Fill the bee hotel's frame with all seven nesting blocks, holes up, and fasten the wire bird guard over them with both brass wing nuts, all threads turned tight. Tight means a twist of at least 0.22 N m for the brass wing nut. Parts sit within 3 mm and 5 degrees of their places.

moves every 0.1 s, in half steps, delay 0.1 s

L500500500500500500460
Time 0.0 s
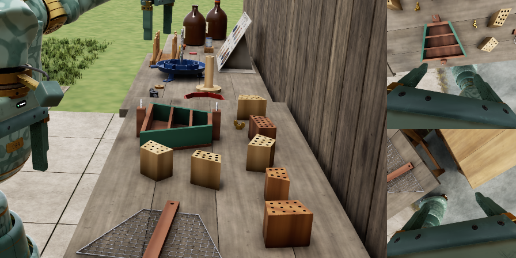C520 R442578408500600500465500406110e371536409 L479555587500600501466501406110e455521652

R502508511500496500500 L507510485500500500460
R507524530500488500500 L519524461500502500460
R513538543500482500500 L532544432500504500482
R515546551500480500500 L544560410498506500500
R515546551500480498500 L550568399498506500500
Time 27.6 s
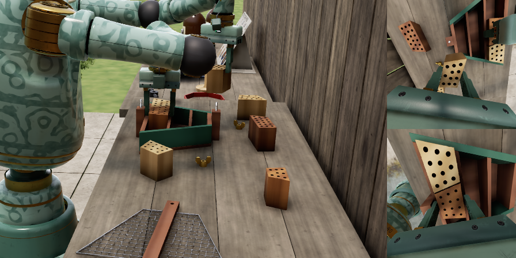C520 R479613600500600500600500500059e503555532 L521583616500600500410500544042e468550661

hold
R500466500
R503432496
R511410484
R522412465e505438460
R546442431e501468421
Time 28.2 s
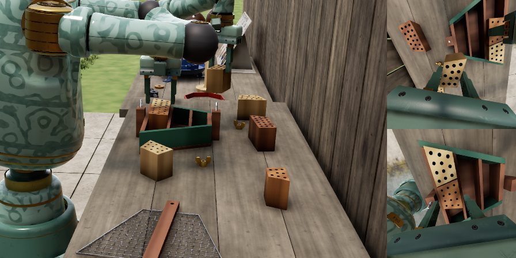C520 R480601599500600500600500500059e504546531 L521583616500600500410500544042e468550661

R566478402500500500503e495498388
R578498388e483512373
R581502384e473516378 L497498493500498500500
R579504382e462516380 L482498473500486500500
R580504380e456516391 L467498446500472502500
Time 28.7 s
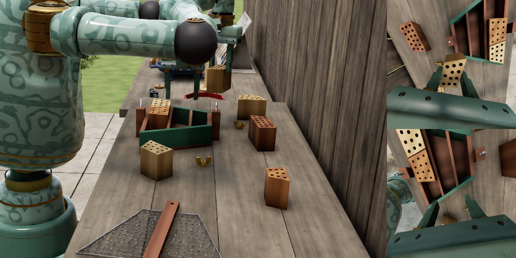C520 R497594575500600501600500500062e501544503 L521583616500600500410500543042e468550661

R582504380 L454496417500458502500
R582504380498502500500 L446502403500450502500
R582504380 L452522417500456502500e506500466
R579504382 L463540443498470502500
R581504382 L481542470498484502500
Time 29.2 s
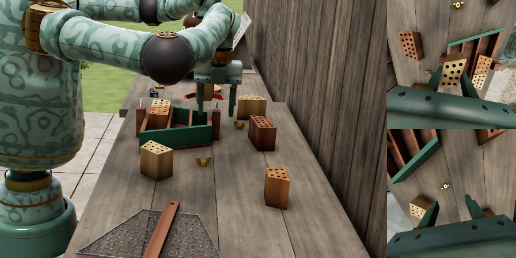C520 R518595544499600501600501499062e489547478 L510585596500600500400500509042e470546654

R581504382 L492530488
R582504380 L498516498500498500500
R577504383
R568502398
R555504416
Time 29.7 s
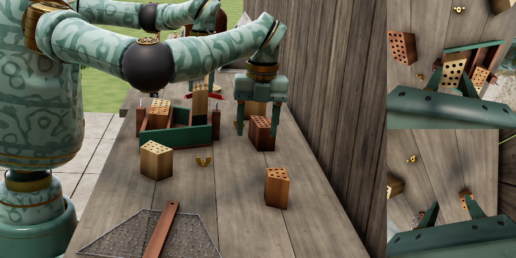C520 R540596514499600501600501499062e482548470 L508592592500600500400500501042e470551652

R537502441
R523502463
R511500482
R503500492
hold
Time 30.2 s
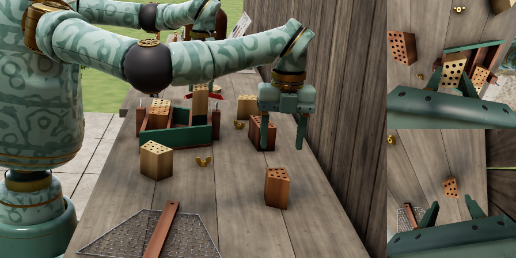C520 R549596500500600501600500499062e483549471 L508592592500600500400500501042e470551652

hold
L499512504
L501526506502502500500
L501532506
L500528502
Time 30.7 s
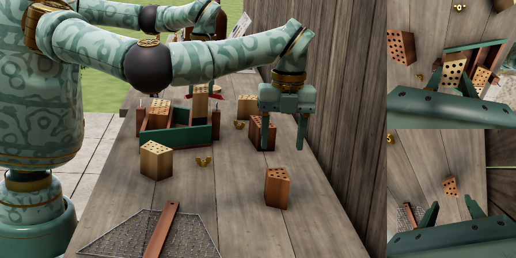C520 R549596500500600500600500499062e483549471 L508595593499600500400499502042e470553653

L498528500
L498530500
L498538500
L500542502
L498540500e490536496
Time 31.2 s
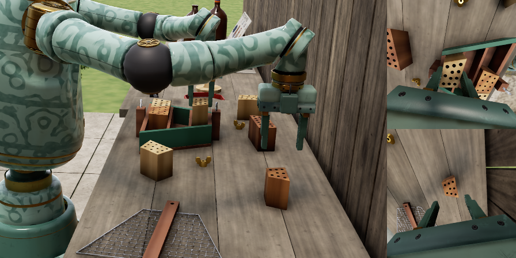C520 R549596500500600500600500499062e483549471 L508604593499600501400499502042e468559652

L498532500
L498522500
L500516500
L500510502
hold
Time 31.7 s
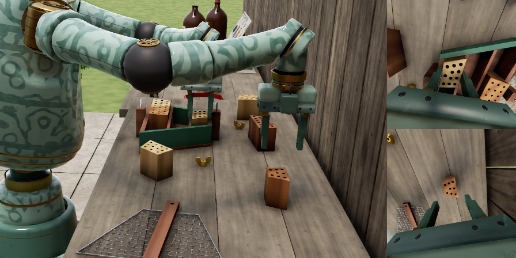C520 R549596500500600500600500499062e483549471 L508612593499600501400499502042e467566652

hold
L498502500500500500510
L498502500500500500505
hold
hold
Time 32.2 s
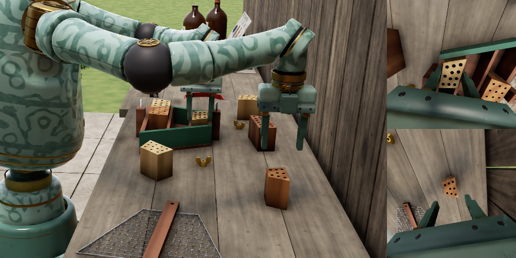C520 R549596500500600500600500499062e483549471 L508613593499600501400499502047e467566652

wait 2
L500472500
L500448500
L498434500
L498436502498502500500
L498450502
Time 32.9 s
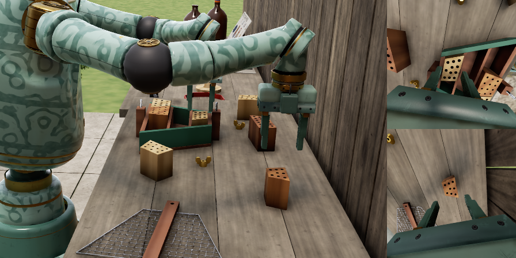C520 R549596500500600500600500499062e483549471 L508604593500600500400500502047e468560652

L498468500
L498484498
hold
hold
hold
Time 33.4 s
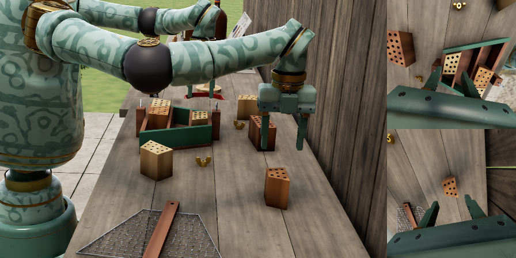C520 R549596500500600500600500499062e483549471 L508596593500600500400500503047e469554653

R498530510
R497560516
R498572514
R498564510
R499552506
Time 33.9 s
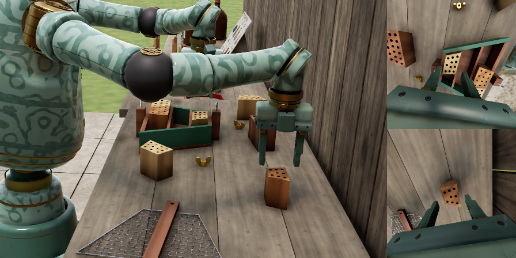C520 R549608502500600500600500499062e483553472 L508597593500600500400500503047e469555653

R500538502
R498520500
hold
hold
R500498500500502500460
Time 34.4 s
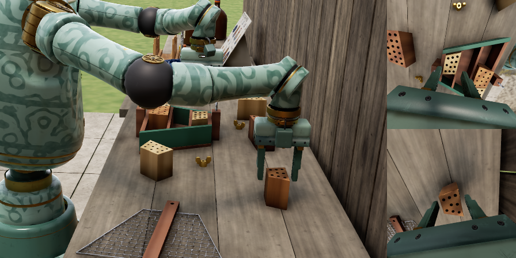C520 R549615503500600500600500499062e483556473 L508596593500600500400500503047e469554653

R500498500500502500460
R500498500500500500460
R498498500500500500490
R498498502500500500490
R498498500500500500490
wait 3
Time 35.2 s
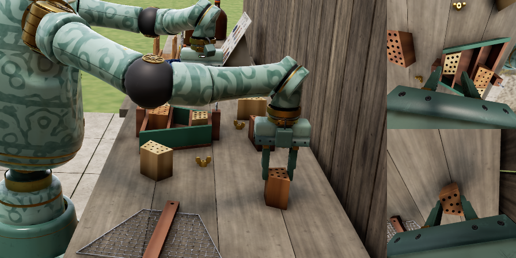C520 R549615503500600500600500498042e483556473 L508596593500600500400500503047e469554653

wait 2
R500468502 L474496522500486498500
R500436502 L443494545500470500500
R498406502 L415492569500456500500e475484597
R495394503500498500500 L397494582500448502500
R494392511500490500500 L387494588500442502500
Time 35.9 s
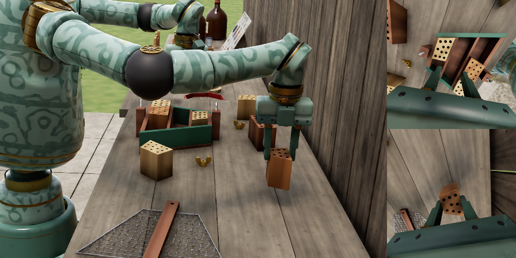C520 R549601503500600500600500498042e483552472 L495595603501600500402501479047e466552666

R490400525500480500500 L387492588501442504500
R478432555500454500500 L399492580501446504500e442468591
R467466586500428500500 L413494568501454504500e445478574
R459488607500410500500 L437496548500468502500
R456496616500402500500 L460498530500480502500
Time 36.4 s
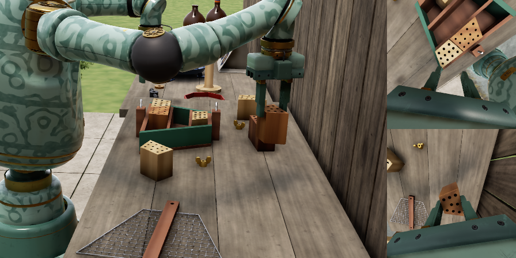C520 R543583517500600500592500539042e486545475 L470594623501600500422501437047e452545692

R453500618500398500500 L481498515502490502500
R453500618500398500500
R453500618500398500500
R453500620500400502500
R453500620500400500500
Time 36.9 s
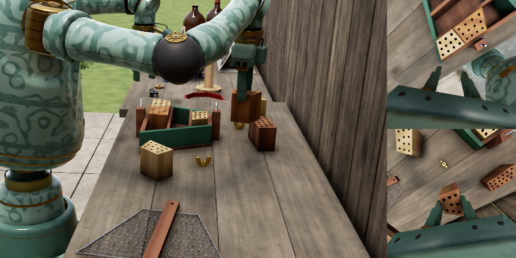C520 R531583548500600500522500597042e495548487 L467594626500600500427500432047e448543696

R453498618502398500500e530506582
R453498618502398500500e528496586
R453498618500400500500e524494596 L498500500
R453500618500400500500e517500600
R453498618502400500500e511502603
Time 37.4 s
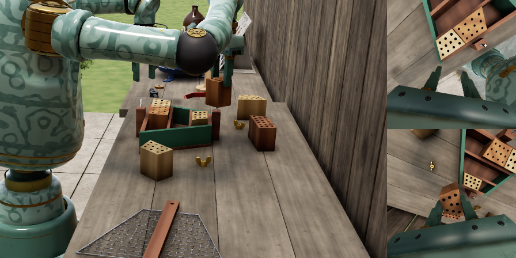C520 R519583580500600499434501575042e503549511 L467594626500600500426500432047e448543696

R456500612502404500500e503504602
R460504601502414500500e496502593
R468522580502432500500e491518574
R478540555502452500500
R489544529500474500500
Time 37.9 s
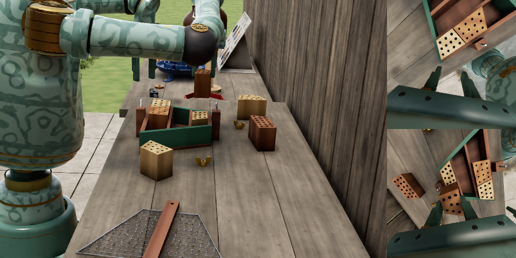C520 R509586606499600499400499508042e503550536 L466594626500600500426500432047e448543696

R496534510
R500516500
R500504498
R500500498500500500500
hold
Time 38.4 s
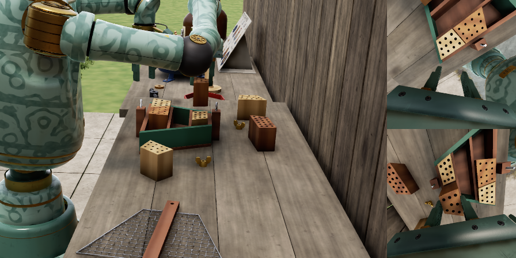C520 R508592608500600499400500501042e502557540 L467594626500600500426500432047e448543696

hold
hold
R498512500
R498526500
R498532500
R498530498
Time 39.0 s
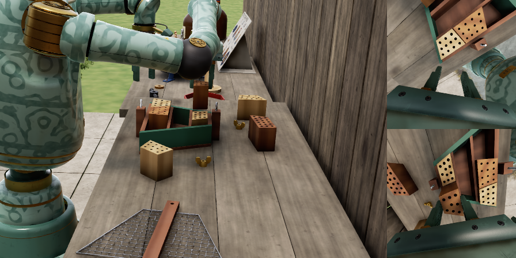C520 R508595608499600499400499501042e501559540 L466594626500600500426500432047e448543696

R498530498
R498530500
R498538500
R498544500
R500540500
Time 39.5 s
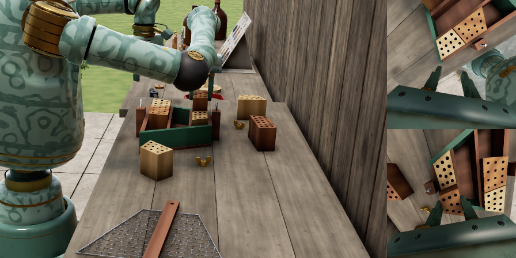C520 R508604608499600499400499501042e499567539 L467594626500600500426500432047e448543696

R500532500e487532502
R498524500e487526502
R498518500
R500508500
hold
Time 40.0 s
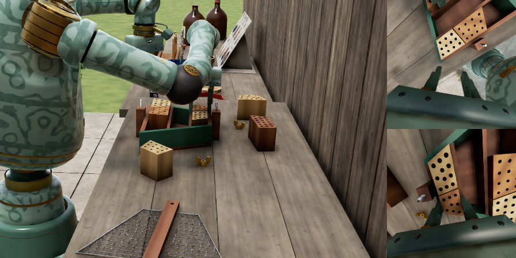C520 R508613608499600499400499501042e496574540 L467594626500600500426500432047e448543696

hold
R498502500500500500510
R498502500500500500505
hold
hold
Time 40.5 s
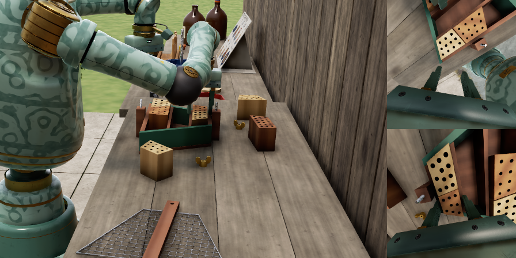C520 R508613608499600499400499500047e496575540 L467594626500600500426500432047e448543696

hold
hold
R500466500 L507500530500486500527
R500434498500504498500 L515500564500468500500
R500422498500522498500 L522502597500452500500
R499432494500544500500 L524502618500442500500
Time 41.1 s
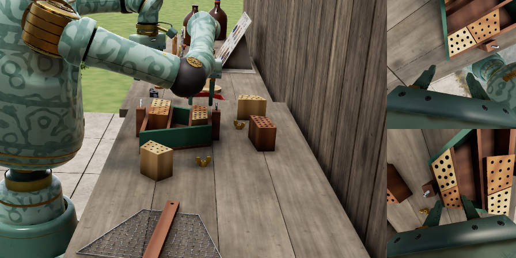C520 R508605608500600500400500503047e498569539 L469594635500600500438500422074e443543701

R500452488500562500500 L528502629500436500500
R500472486500572500500 L530502631500434500500
R502486486500582500500 L530504631502434500500
R502490486502590500521e508470479 L532504633502434500500
R503492482502598500500e508470477 L532502633502434500500
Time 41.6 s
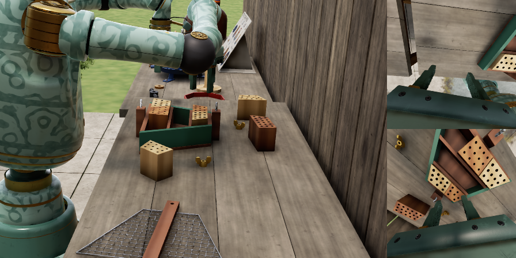C520 R509595605500600500422500563049e503555535 L476595669500600500492500400074e421542714

R501494482500604502500e506466477 L530502631502436500500
R501496482500608502500 L530502631502436498500
R503498482500608500500 L530504629500436498500
R503500480500606500500 L527504614500444500500
R503500480500606500500 L522502593502454500500
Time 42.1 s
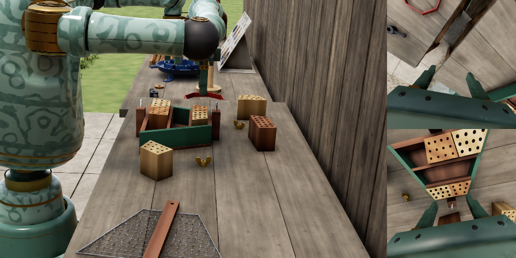C520 R509595600500600500508500600068e504546529 L484596704500600499549499413074e412543717

R503500480500608500500 L515500564502468500500
R501500482500608500500 L509500540502480498500
R501500482500608502500 L505500519502490498500
R501502482500606502500
R501502482500606500500
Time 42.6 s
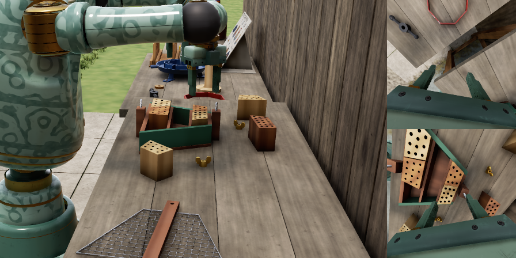C520 R510595596500600500588500548068e504536524 L487596717500600500567500426074e414543716

R501500480500608500500
R501500480500608500500
R501500482500606500500
R503500482500606500500
R503500482502608500500
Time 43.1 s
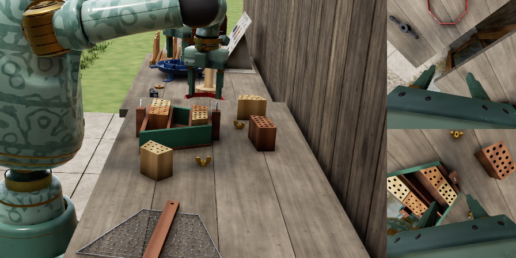C520 R511596591500600500588500453068e503527521 L487596717500600500567500426074e414543716

R501500482502608500500
R501500482500604500500
R503500484500592500500
R502500486500578500500
R500500490500556500500
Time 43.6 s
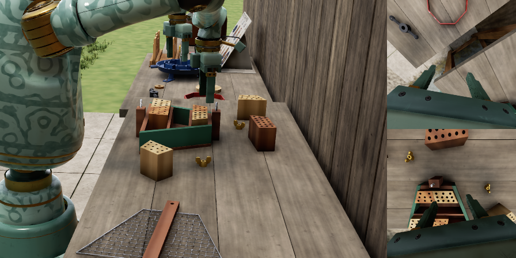C520 R512596586500600500515500401068e500518519 L487596717500600500567500426074e414543716

R499500494500534500500
R498500498500516500500
hold
hold
B500500499
B499502494
